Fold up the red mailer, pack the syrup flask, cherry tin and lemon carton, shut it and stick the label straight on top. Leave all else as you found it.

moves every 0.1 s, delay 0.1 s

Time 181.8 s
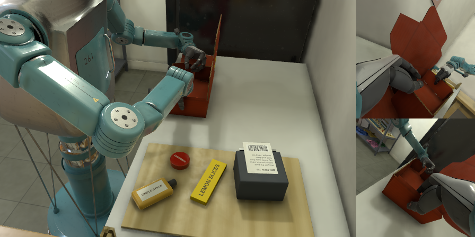C539 R501657472506598516519483597007t516528625i517553623m507546560e465606377 L509650522460519410411514542009t518463624i521440625m505439625e439633571

Rt501523493i501491496
Rt501522494i501492497
Rt501521494
Ri501493497
Rt501521494
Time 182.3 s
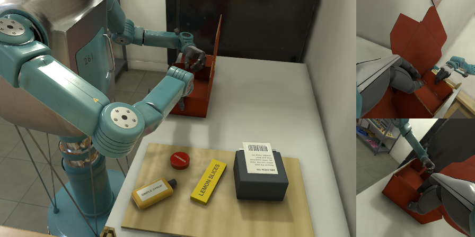C539 R501657472506598516519483597007t516528625i517553623m507546560e465606377 L509650522460519410411514543009t518463624i521440625m505439625e439633571

Rt501518495i501496498
R499523497503500502500t500516496i500498499
Rt500515497i500499500
Rt500514497i500499500
Ri500499500
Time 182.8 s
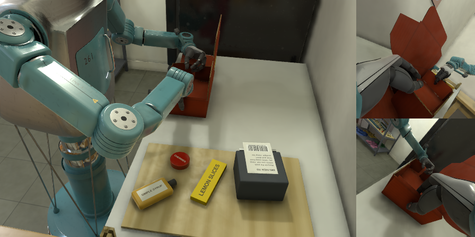C539 R501657472506598518519482596008t516527625i517554623m507546560e464606376 L509650522460519410411514542009t517463624i521440625m505439625e439633571

Rt500514497i500499500
hold
Rt500514497i500499500
hold
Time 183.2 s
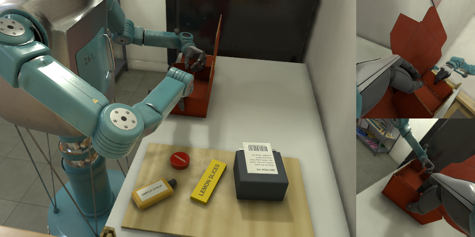C539 R501657472506598518519481596010t516526625i516556624m507546559e464606376 L509650522460519410411514542009t517463624i521440625m505439625e439633571

Rt500514497
Ri500499499
R499518496t501523494i502490496m500499505
R499511496t503535487i504479490
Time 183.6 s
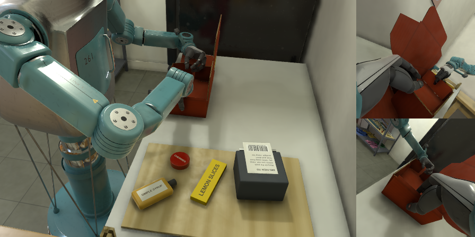C539 R501657472506598518519481596010t516526625i516556624m507546559e464606376 L509650522460519410411514542009t518463624i521440625m505439625e439633571

R499505496504500502500t504540483i506474486
R499501496508500501500t504539482i505476486m500499503
R499500495511500500500t504539482
R499501495512501500500m500498500
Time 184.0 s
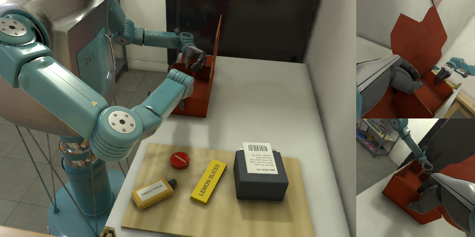C539 R501656471506597522518477596005t515530625i517551622m507547563e463607375 L509650522460519410411514542009t518464624i521440625m505439625e438633571

R499505496510501500500t504538483 L499506499
R499510497i505477487e492507496
R499515497
R499518497
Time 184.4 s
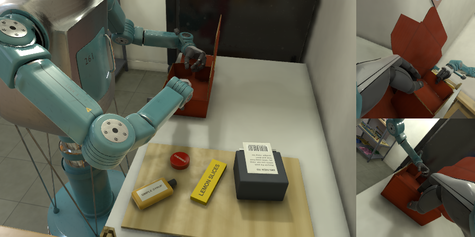C539 R501656471508595531518468593005t515530625i517551622m507548563e460609372 L509650522461519410410514542009t517464624i521440625m505439625e438633571

R499519497
hold
R499519497
hold
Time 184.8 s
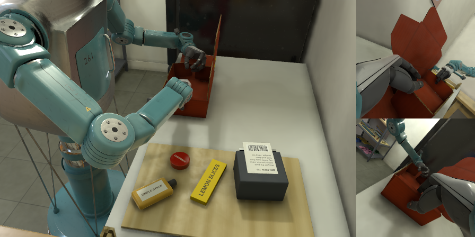C539 R501656471508595531518468593004t515530625i517550622m507548563e460609372 L509650522460519410411514542009t517463624i521440625m505439625e438633571

hold
R499520497t503533486i503484491m500498500
R499521497t502529489i502488493
Rt502526491i502491495
Rt502524492i499493496
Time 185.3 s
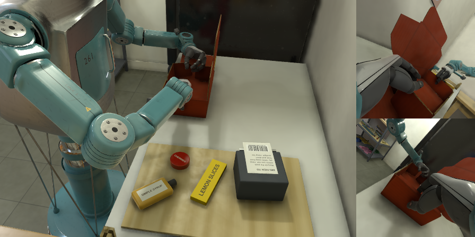C539 R501656471509595531518468593004t516530625i520549622m506548563e460609372 L509650522460519410411514542009t517463624i521440625m505439625e439633571

Rt502522493i495495497
R499521498t501521493
Rt501520494i499495498m500497500
Rt501519494i500495498
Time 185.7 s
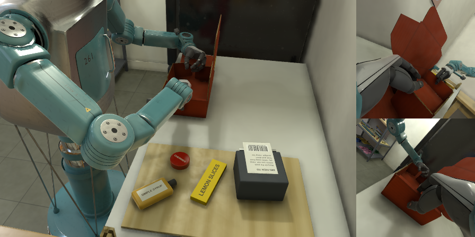C539 R501656471509595531518468593005t516530625i518551622m506549564e459609372 L509650522460519410411514542009t517463624i521440625m505439625e439633571

Rt501518495i500496498
Rt501517495m500498500
R499521499500500502500t501516496i500498499
R499522499499500503500t501515496i500499499
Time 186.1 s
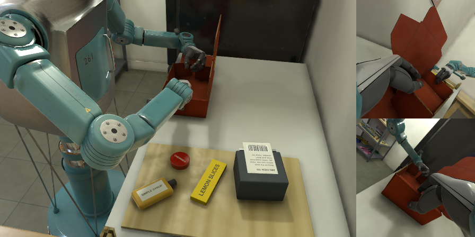C539 R501656470508595531518468593005t515530624i517551622m506549564e459609372 L509650522460519410411514542009t517463624i521440625m505439625e439633571

Rt501514497i500499500
R499522499t501513497i500499500
Ri500499500
hold
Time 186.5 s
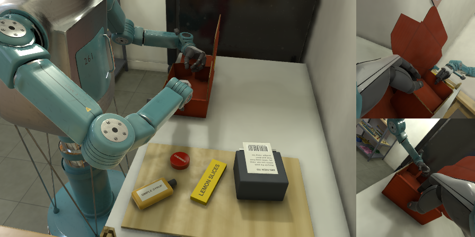C539 R501657470508595530518469593005t515530625i517552623m506549564e460609372 L509650522460519410411514542009t517463624i521440625m505439625e439633571

Rt501512497
Ri500500499
Ri500501500
R499522499499500503500
R499523499t501511497
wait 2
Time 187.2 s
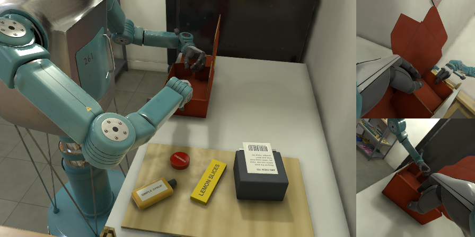C539 R501657471508595529518470594006t515530625i517553623m506548564e460609372 L509650522460519410411514542009t517463624i521440625m505439625e439633571

Rm500498500
R499523498
hold
hold
Rm500497500
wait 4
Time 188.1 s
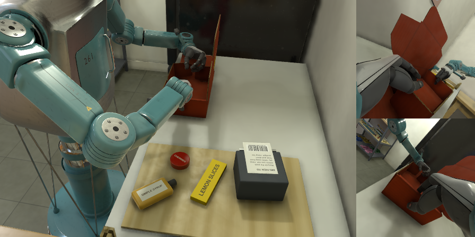C539 R501657471508595529518470594007t515529624i517553623m506548563e460609372 L509650522460519410411514543009t517463624i521440625m505439625e439633571

hold
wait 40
R499522500497500504500t501513497i500499500
R499521501495500504500t501514497
Ri500498500m500498500
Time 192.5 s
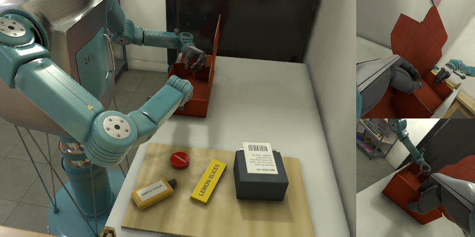C539 R501657471508596526518473595006t515529624i517552623m506547563e461608373 L509650522460519410411514542009t517463624i521440625m505439625e439633571

R499521500499500503500m500498500
hold
hold
R502501500500500500500 L502501500500500500500
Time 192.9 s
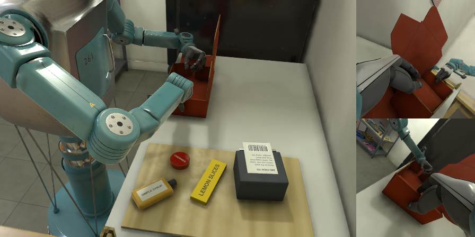C539 R501657471507597523518476595006t515528625i517551623m506547562e462607374 L509650522460519410411514542009t517463624i521440625m505439625e438633571

hold
Ri500499499
Rt500513497i501496498
L500502500
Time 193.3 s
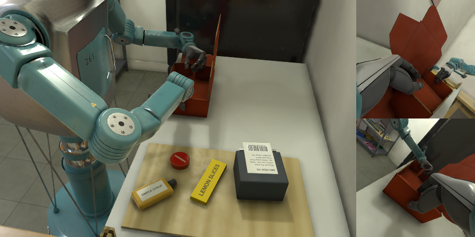C539 R502657471508597522518477596003t516531625i517553623m506546562e463607374 L509650522460519410411514543011t516465624i521440625m504439625e438633571

hold
R498509501502500502500 L499504499499500502500
R495517500502500504500 L498506498498500503500
R495520500t501514496i500498499 L498507498499500503500
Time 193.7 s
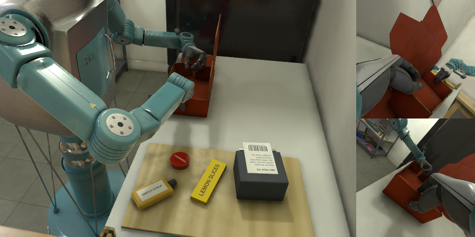C539 R502657471507597524518475595003t515531625i517552623m506546562e462608374 L509650522460518410411514542011t516465624i521440625m504439625e438633571

R495520500500500503500 L499506499
R495520499
hold
Rt501513497m500499501
R495515499498499503500t500506499i500499500
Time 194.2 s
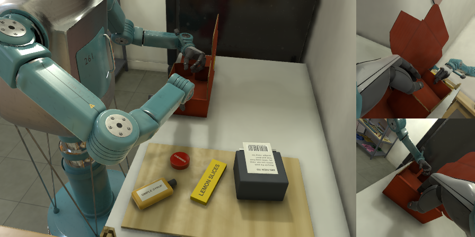C539 R502657471506597525519474595004t515531625i517552623m506547561e462608374 L509650522460518410410513542011t516465624i521440625m505439625e438633571

R495509499497499503500t500499500i500501500m500500501
R495504500495499503500t500498500
R496499500494499503500t500497500i500501500
R498497500496500502500i500502500
